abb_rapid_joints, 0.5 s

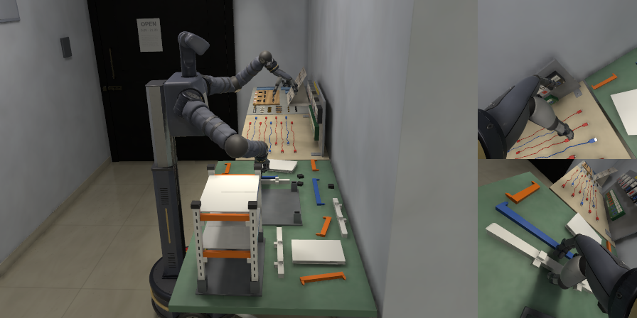R joints 63 46 -101 113 73 -36 -22, 370 -67 30, -1 0 -100, 5 100 0, 40, tips 15 20 124, 23 74 125, 6 74 125, -10 40 66, -21 39 60. L joints 67 60 -37 113 65 -97 39, 526 310 377, 0 0 -100, -100 0 0, 96, tips 15 12 123, 23 -106 124, 6 -106 125, -10 -40 66, -21 -39 60. Torso joints 770. Base. Camera 376 -2063 903, -5 93 -36, 100 4 -4
T_ROB_R: MoveAbsJ [62.8,45.5,-100.7,112.7,73.2,-35.7,-21.6], vmax, fine, tool0;
T_ROB_R: g_MoveTo 39.7;
T_ROB_R: Set_thumb [15.2,19.5,124.1];
T_ROB_R: Set_index [23.4,74.2,125.2];
T_ROB_R: Set_middle [6.0,74.3,125.4];
T_ROB_R: Set_ring [-9.9,40.0,66.0];
T_ROB_R: Set_little [-20.8,39.1,59.8];
T_ROB_L: MoveAbsJ [66.6,59.6,-36.6,113.4,64.7,-97.4,38.7], vmax, fine, tool0;
T_ROB_L: g_MoveTo 96.0;
T_ROB_L: Set_thumb [15.2,12.3,123.0];
T_ROB_L: Set_index [23.2,-105.6,124.3];
T_ROB_L: Set_middle [6.0,-106.2,125.3];
T_ROB_L: Set_ring [-9.7,-40.4,66.0];
T_ROB_L: Set_little [-21.2,-39.0,59.7];
Set_torso [770.4];
Set_base [0.0,0.0,0.0];

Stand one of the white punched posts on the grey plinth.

T_ROB_R: MoveAbsJ [62.1,44.8,-102.0,110.9,72.2,-33.7,-22.2], vmax, fine, tool0;
T_ROB_R: g_MoveTo 39.8;
T_ROB_R: Set_thumb [15.1,18.8,124.5];
T_ROB_R: Set_index [23.6,73.8,125.5];
T_ROB_R: Set_middle [6.0,74.5,125.4];
T_ROB_R: Set_ring [-10.7,40.1,66.2];
T_ROB_R: Set_little [-20.4,39.1,59.8];
T_ROB_L: MoveAbsJ [66.5,59.6,-36.6,113.4,64.7,-97.3,38.7], vmax, fine, tool0;
T_ROB_L: Set_thumb [15.1,12.0,123.1];
T_ROB_L: Set_index [23.1,-105.7,124.2];
T_ROB_L: Set_ring [-9.7,-40.6,66.0];
T_ROB_L: Set_little [-20.7,-38.9,59.2];
